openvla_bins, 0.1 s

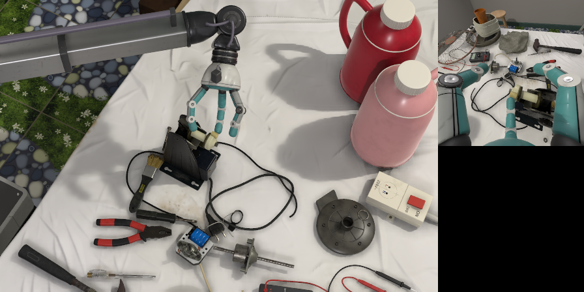R -9 -42 1688, -13 99 5, -78 -14 61, 87, tips 0 -51 147, 44 26 147, -45 25 147. Camera 1742, 2 -45 -89

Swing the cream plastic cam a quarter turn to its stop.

128 128 128 128 128 128 154 128 128 128 128 128 128 128 128 128
